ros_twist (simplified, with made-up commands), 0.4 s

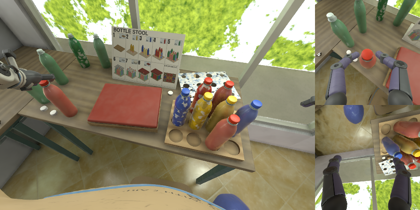R 331 -403 1128, 14 -5 -99, 29 96 0, 126, tips 0 -74 146, 0 74 147. L 403 526 1029, 60 39 -69, 55 -84 0, 40, tips 0 28 146, 0 -28 147. Base. Head 9 53. Camera 92 12 1389, 60 9 -80, 16 -99 0

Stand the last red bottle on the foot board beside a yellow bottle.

right_twist: {linear: {x: 0.000, y: 0.000, z: 0.000}, angular: {x: 0.00, y: 0.00, z: 0.00}}
right_gripper: {position: 0.126}
right_thumb: {thumb_x: 0.000, thumb_y: 0.000, thumb_z: 0.000}
right_index: {index_x: 0.000, index_y: 0.000, index_z: 0.000}
left_twist: {linear: {x: 0.003, y: 0.003, z: -0.013}, angular: {x: 0.00, y: 0.00, z: 0.00}}
left_gripper: {position: 0.026}
left_thumb: {thumb_x: 0.000, thumb_y: -0.016, thumb_z: 0.000}
left_index: {index_x: 0.000, index_y: 0.014, index_z: 0.000}
cmd_vel: {linear: {x: 0.000, y: 0.000}, angular: {z: 0.000}}
head: {pan: 0.00, tilt: 0.00}
